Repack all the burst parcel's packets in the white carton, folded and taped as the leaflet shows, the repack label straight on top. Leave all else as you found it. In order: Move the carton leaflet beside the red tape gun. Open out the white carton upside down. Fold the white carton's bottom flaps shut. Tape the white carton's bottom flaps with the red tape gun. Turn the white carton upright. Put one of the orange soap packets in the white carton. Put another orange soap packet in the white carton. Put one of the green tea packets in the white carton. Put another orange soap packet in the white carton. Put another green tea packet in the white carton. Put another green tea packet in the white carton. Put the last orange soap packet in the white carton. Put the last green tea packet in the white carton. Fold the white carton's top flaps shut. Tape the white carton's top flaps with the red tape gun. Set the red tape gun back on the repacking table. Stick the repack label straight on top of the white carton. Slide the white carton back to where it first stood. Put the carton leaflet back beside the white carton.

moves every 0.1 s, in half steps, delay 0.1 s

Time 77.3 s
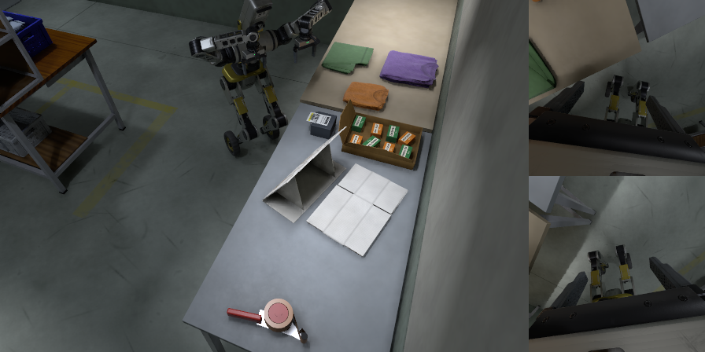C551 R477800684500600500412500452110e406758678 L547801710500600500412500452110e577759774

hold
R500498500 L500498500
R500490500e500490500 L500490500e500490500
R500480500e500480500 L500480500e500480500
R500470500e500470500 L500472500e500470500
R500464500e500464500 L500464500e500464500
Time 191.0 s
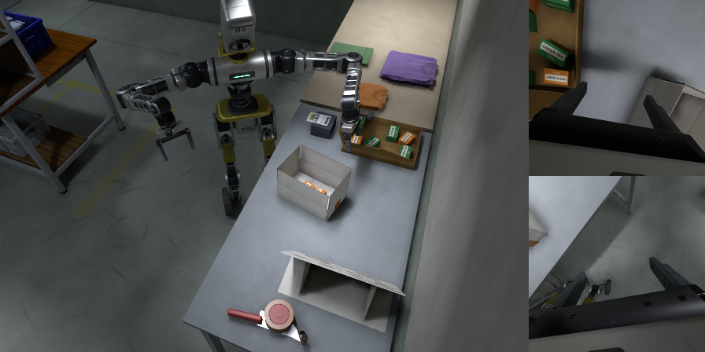C551 R402778509517594470414500449110e341750571 L592799540521597488453500412101e592747615

L597504592500490500504
L597508592500490500500
L595512593500490500500
L595522591500490500500
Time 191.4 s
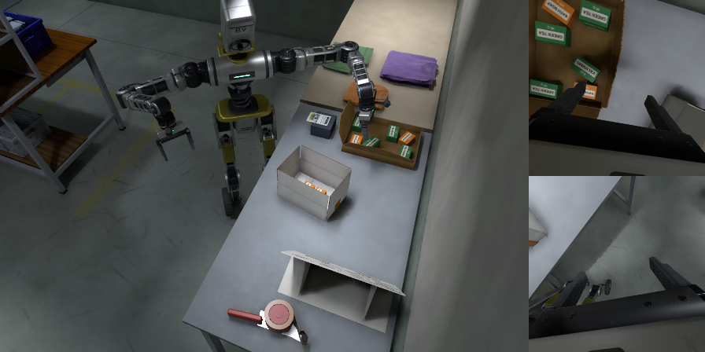C551 R402778509517594470414500449110e341750571 L613800560522597490460500408105e592745635

L594534590502492499500e486498554
L589548585e488502539
L584558579500498500500e493500526
L579570577500498500500e497500513
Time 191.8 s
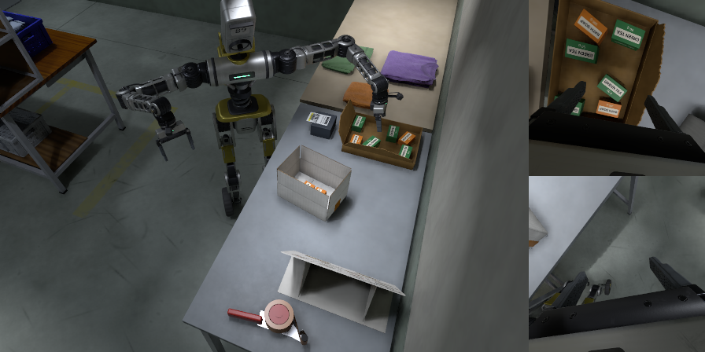C551 R402778509517594470414500449110e341750571 L633809579522597491464500407105e589745647

L574576573e502502499
L573580571e505506488
L568576565
L543546541
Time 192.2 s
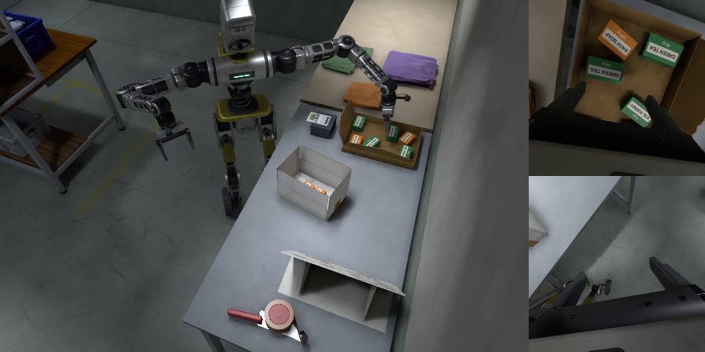C551 R402778509517594470414500449110e341750571 L651827597522597491465500406105e589746646

L515514513
hold
hold
hold
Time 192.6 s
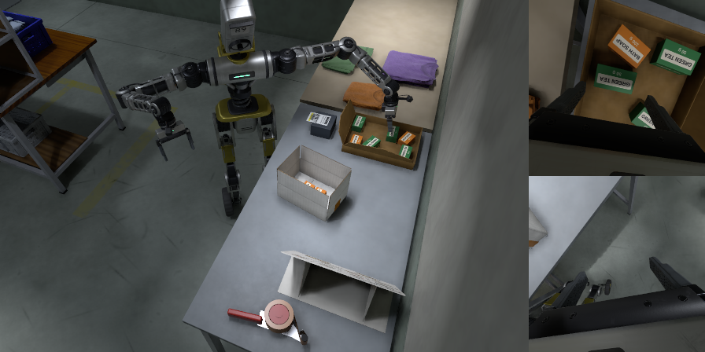C551 R402778509517594470414500449110e341750571 L653829599522597491465500406105e589746645

hold
L507530496
L515560495500502500500
L516564492
L513554496
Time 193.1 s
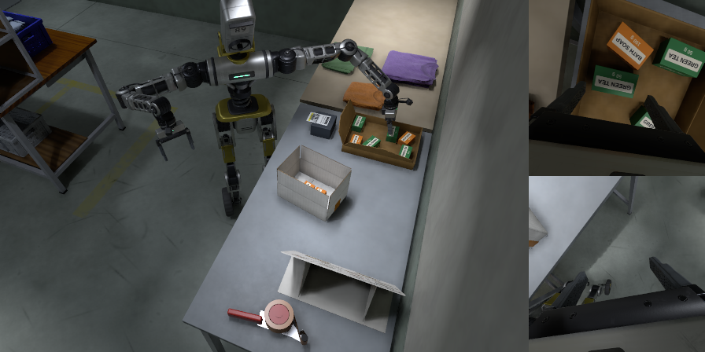C551 R402778509517594470414500449110e341750571 L654835598522597491464500407105e591747640

L512546496
L512542496499500498496
L507530496
L504514498500500500481
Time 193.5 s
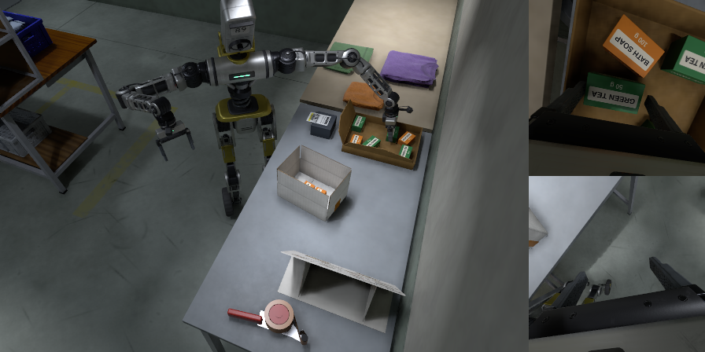C551 R402778509517594470414500449110e341750571 L657846597522597491464500407101e592751629

hold
L500502500
hold
hold
L500502500500500500490
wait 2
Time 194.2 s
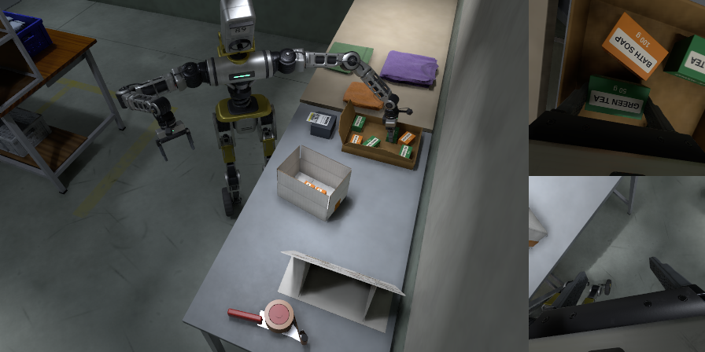C551 R401778509517594470414500449110e341750571 L657848597523597491464500407088e592752627

L499454498
L495406494
L479382479500502500500
L463382462501504502500
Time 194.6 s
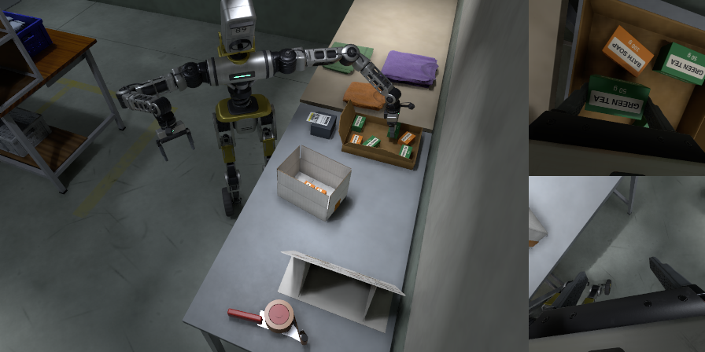C551 R402778509517594470414500449110e341750571 L655832595522597491463500407087e591747639

L456384448500506500500
L449388443500506500500
L441394435500506500500
L435402427500506500500
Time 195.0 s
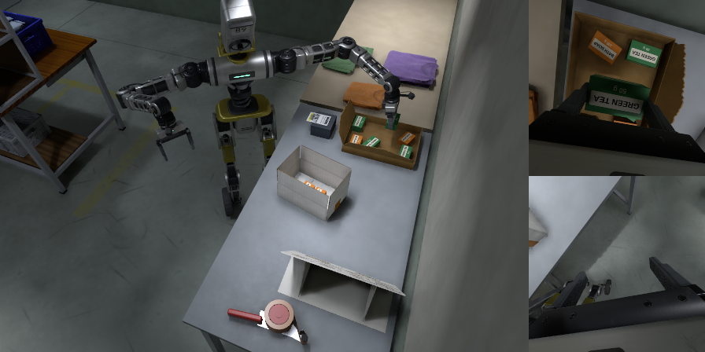C551 R402778509517594470414500450110e341750571 L645808583522597490459500409087e589745645

L427420416500506500500
L419440409501508502500
L412464403501508502500
L410482400500506500500
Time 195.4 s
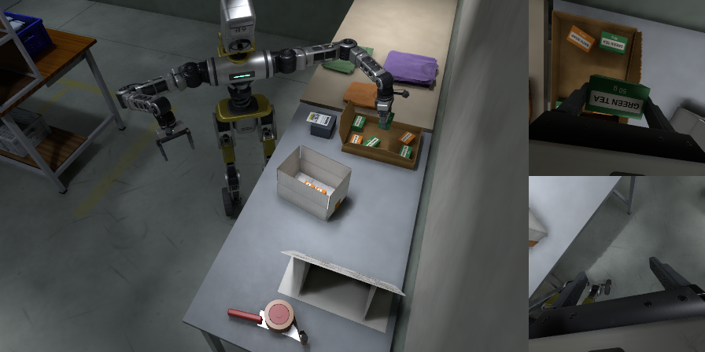C551 R402778509517594470414500449110e341750571 L628795564521597489454500411087e591745637

L409496398500506500500
L409502398500508500500
L408504400500508500500e504500413
L407502399498506501500e497498408
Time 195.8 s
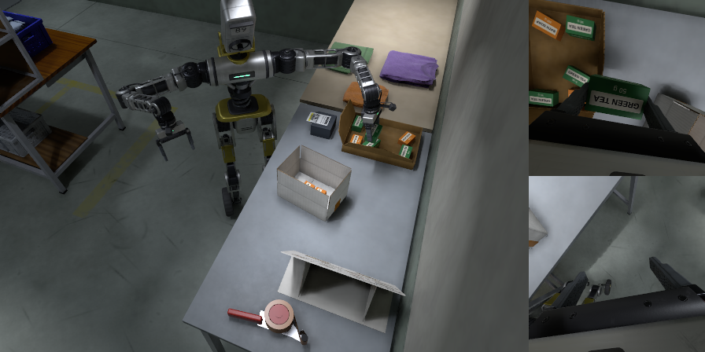C551 R402778509517594470414500449110e341750571 L610795544521597489450501413087e593746625

L409502398498506501500e490500402
L410504400500508500500e481502400
L410504400500508500500e473498395
L407502399498506501500
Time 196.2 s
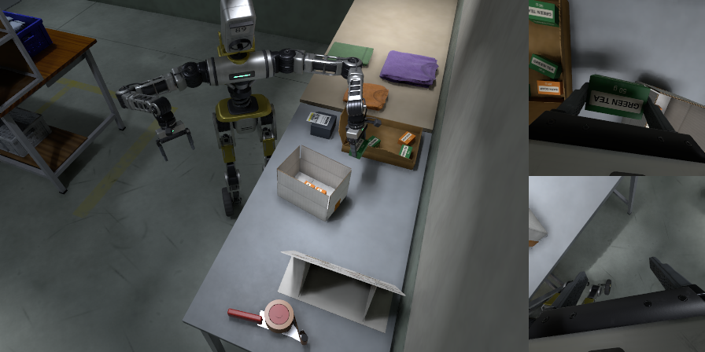C551 R402778509517594470414500449110e341750571 L591795522520597488446501416087e590746604

L407502399498506501500
L409504398500506500500
L410504400499506498500
L413502407497506499500
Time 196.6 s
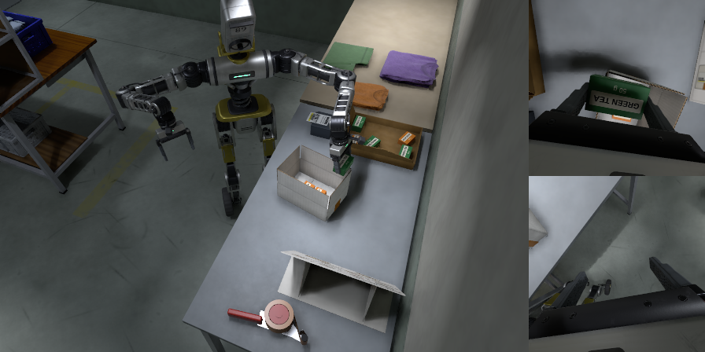C551 R402778509517594470414500450110e341750571 L571796500520597487443501418087e579746580

L446500442
L481500480
L503500501500502500500
hold
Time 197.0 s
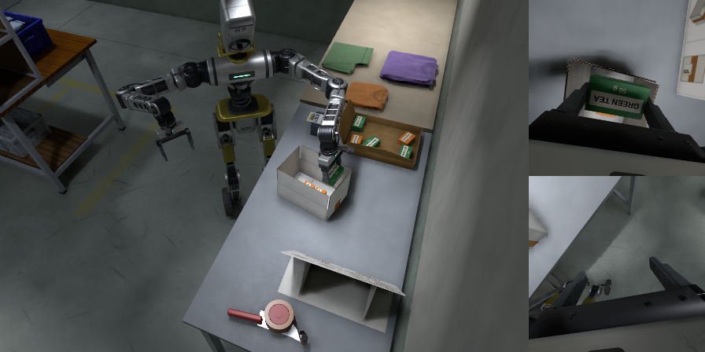C551 R402778509517594470414500449110e341750571 L561796490520597485441500419087e568747568

hold
L500552500e500516500
L502606499e497536499
L502632499
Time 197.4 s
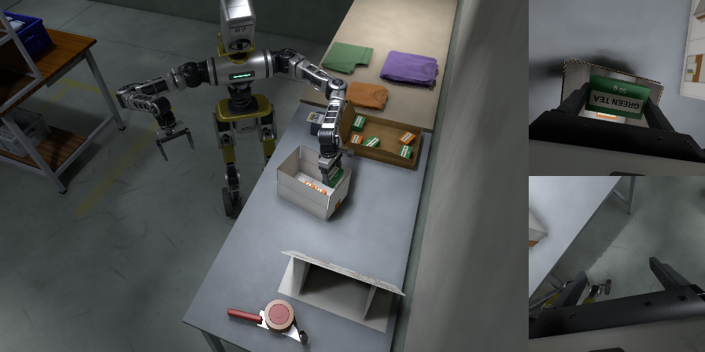C551 R401778509517594470414500450110e341750571 L561808490520597486440501420087e568750568

L500628500
L498628501
L500624500
L500606500
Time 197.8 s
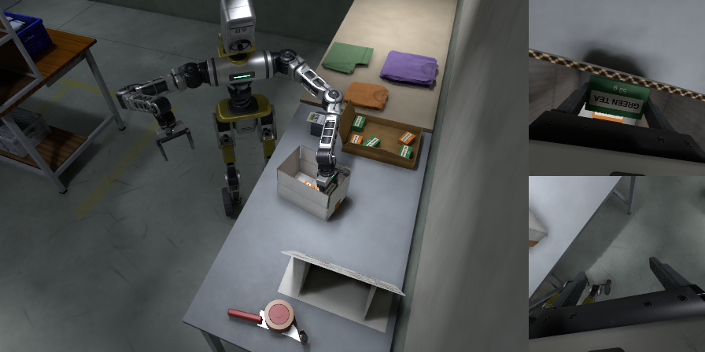C551 R402778509517594470414500449110e341750571 L561832490520597486440501420087e565760567

L500580500
L500544500e482516495
L500518500498500501512
hold
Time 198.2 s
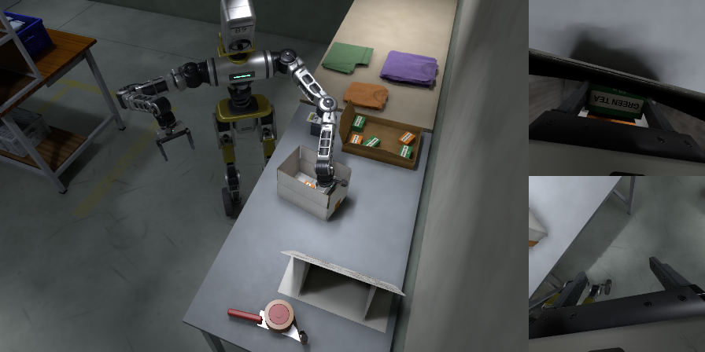C551 R402778509517594470414500450110e341750571 L561847490519597485440500420099e560769565

L501502502
hold
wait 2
L500456500
L500410500
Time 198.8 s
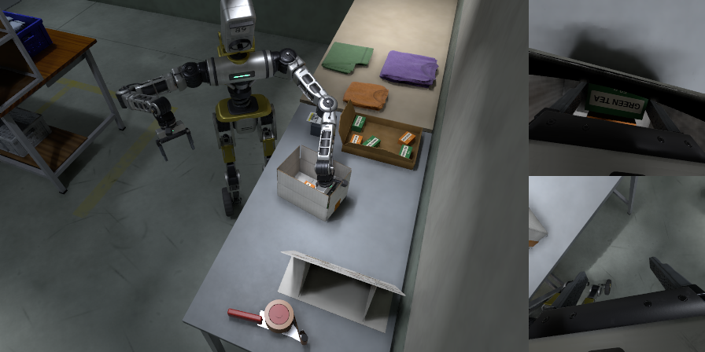C551 R402778509517594470414500449110e341750571 L561846490519597486440500420099e561767566

L500380500
L500370500e529440508
L500364500e521434501
L504366503e517438507
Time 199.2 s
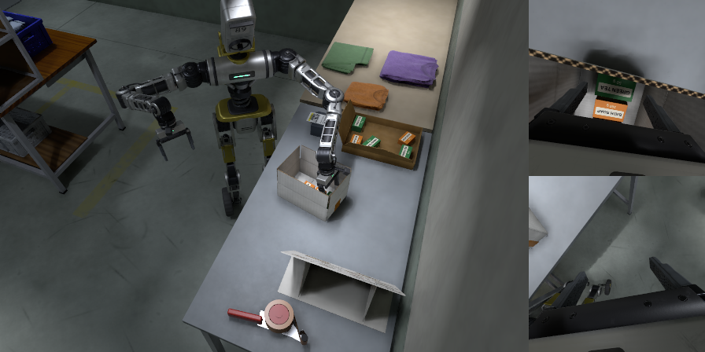C551 R402778509517594470414500449110e341750571 L562820490519597485440499420099e568755568

Re500502500 L522384522501498497500e529448522
L545410545498496496500
L570454570496496493500
L588486588496496491500
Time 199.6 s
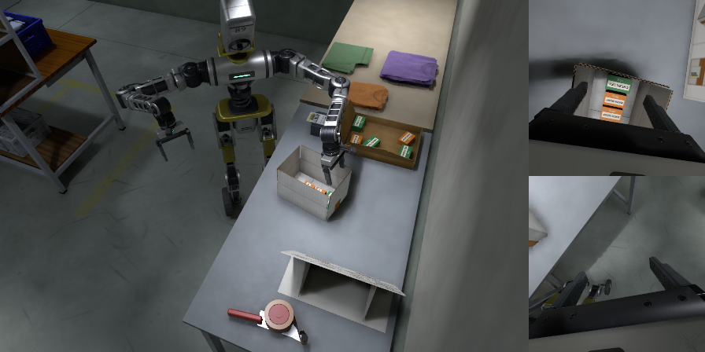C551 R401778509517594471414500449110e341750571 L568797497522596484442500419099e577746578

L598504599496494491500
L598504599496494491500
L597506597495494489500e544496610
L597506597495494489503
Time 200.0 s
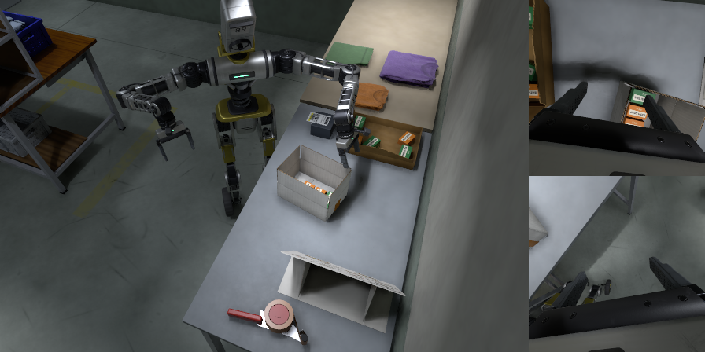C551 R402778509517594471414500449110e341750571 L589798518529594481445500417099e590747601

L597504597494494492500
L597504597496494491500
L597502597495494489500
L597504597495494489500
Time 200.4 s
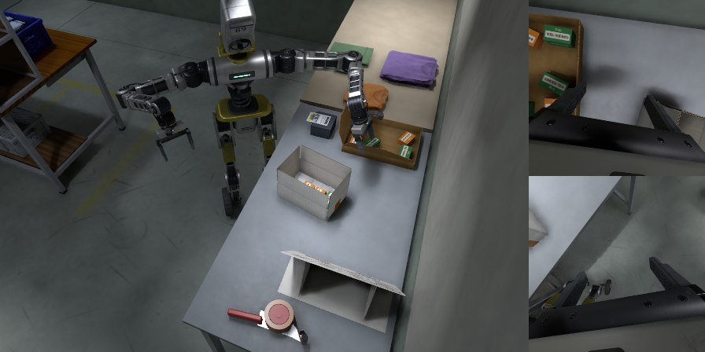C551 R402778509517594470414500449110e341750571 L607798536536591479448500415102e593747620

L597508597494494492500
L595512598496494491500
L594524594496496493500e483496573
L590538591496496493500e484500562
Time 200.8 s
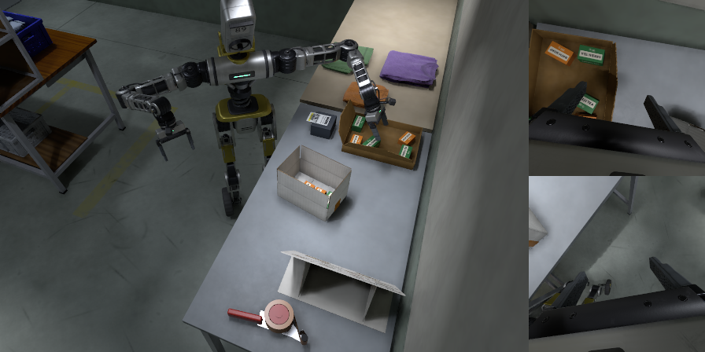C551 R402778509517594470414500449110e341750571 L628800557543587477452500412102e591745641

L586552587
L579564583498498496500
L575576579
L570582574
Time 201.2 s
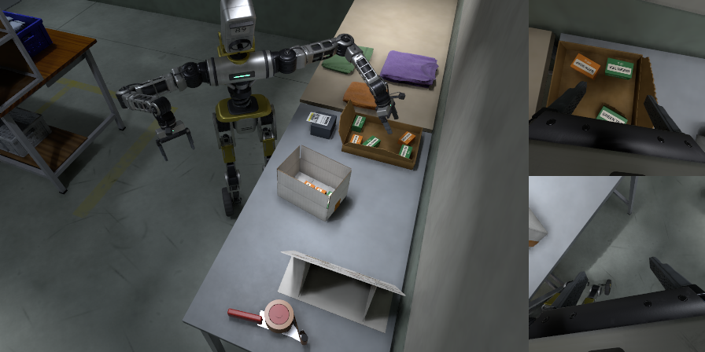C551 R402778509517594470414500449110e341750571 L647811576547585476453500411102e587744650

L569586571
L564580566
L541548542
hold
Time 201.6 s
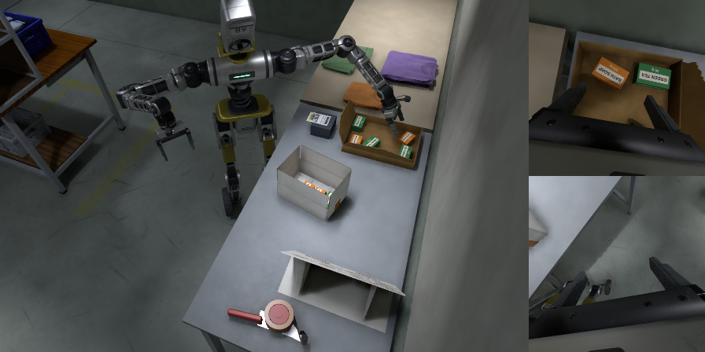C551 R402778509517594470414500449110e341750571 L663830593547585476454500411102e589746645

hold
L499500498
hold
hold
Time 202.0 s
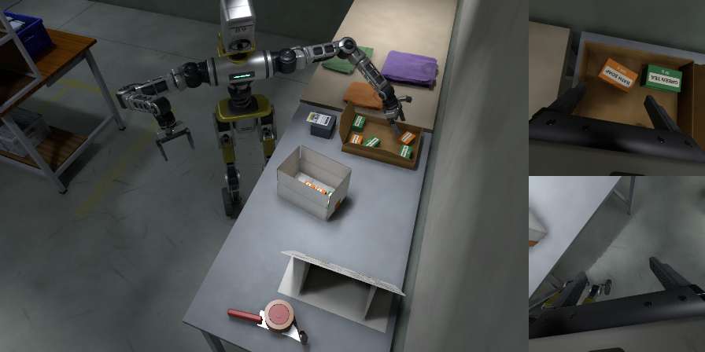C551 R401778509517594470414500450110e341750571 L664831594547585476454500411102e589746645

L513526489
L527552482498498501500
L531556482500498500500
L530546488
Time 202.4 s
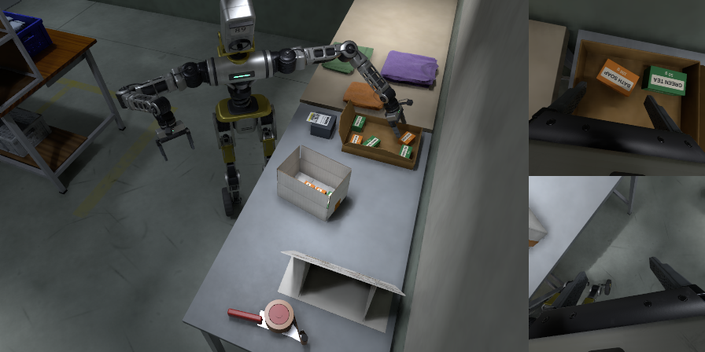C551 R402778509517594470414500449110e341750571 L667838591547585476454499411102e592750634

L525540488
L522538487500500500490
L513528491
L505514497500500500481
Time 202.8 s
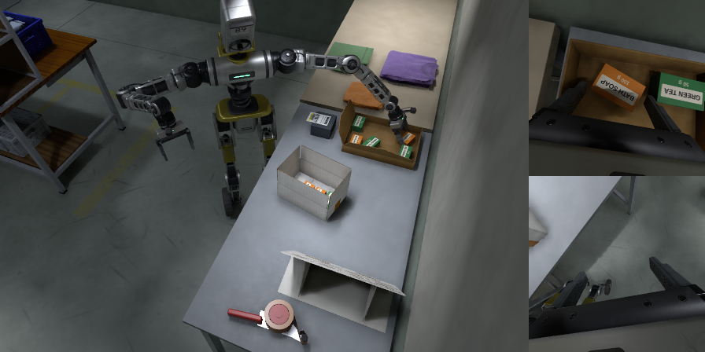C551 R402778509517594470414500449110e341750571 L672845589547585476454500411093e592756623

hold
hold
hold
L488502504500490500500
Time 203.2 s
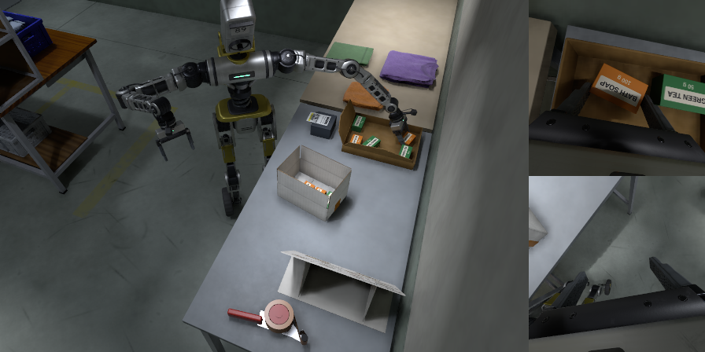C551 R401778509517594470414500449110e341750571 L673847589547585476454500411087e592758621

L477502507500480500500
L468502507500476500500e504470518
L466502508499476503500
L464504509499476503510
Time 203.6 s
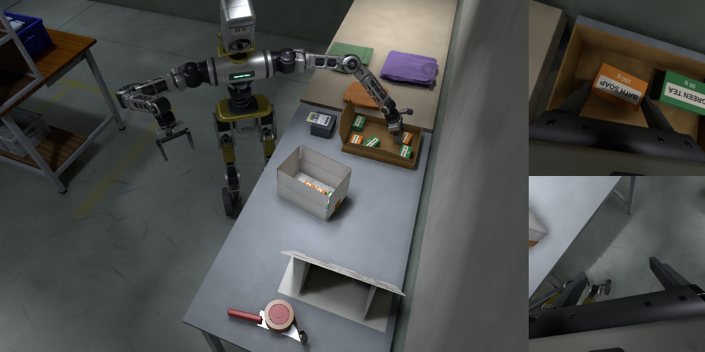C551 R402778509517594470414500450110e341750571 L668847590550585483467501406086e592753624

L474502506498482501500
L486502503
hold
hold
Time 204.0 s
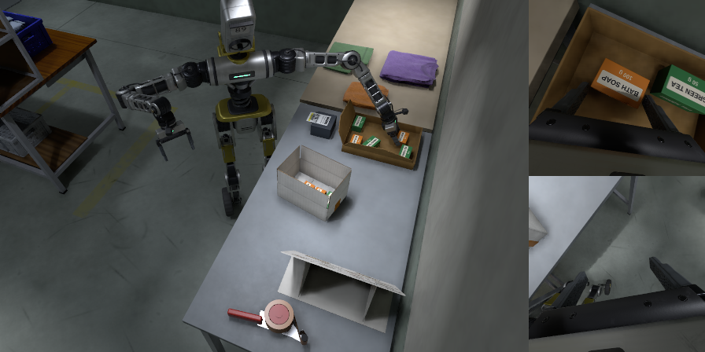C551 R402778509517594470414500449110e341750571 L664847591552585487476500403096e592751627

L501500497501508502500
L504500496502522504500
L506500495502530504497
L505500493502532504500
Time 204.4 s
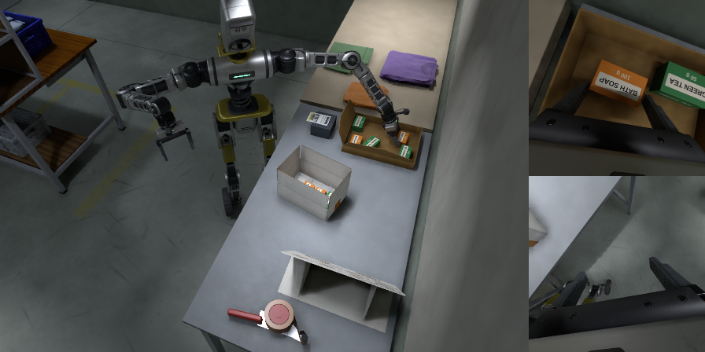C551 R402778509517594470414500449110e341750571 L664847591548586483467500406096e592751627

L505500493501526502479
L503500496501514502500
hold
hold
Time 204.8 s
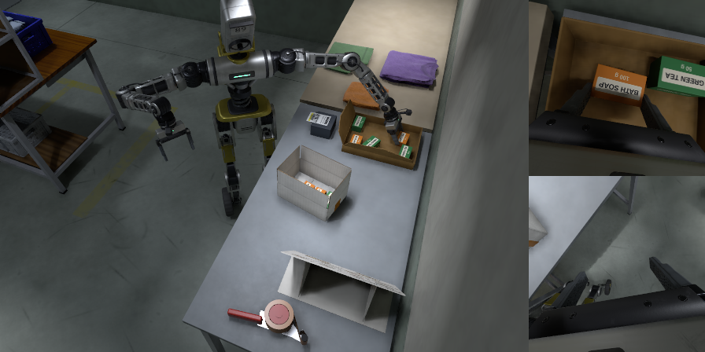C551 R402778509517594470414500449110e341750571 L665847590544587477453500412082e592752627

hold
L499500498500500500490
hold
hold
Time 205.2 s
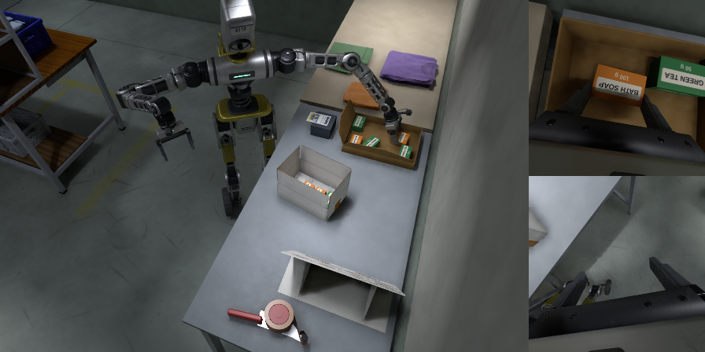C551 R402778509517594470414500449110e341750571 L665847590544587477453500412082e592752627

hold
L500464500
L497426499
L487404493498500501500
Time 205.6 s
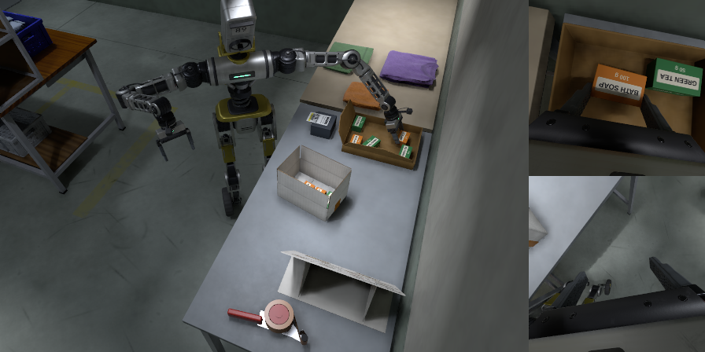C551 R402778509517594471414500449110e341750571 L665842589544587477453500412082e592751629

L471394474498502501500
Re499500498 L459388458500504500500e485482559
L449386447501504497500
L440390443
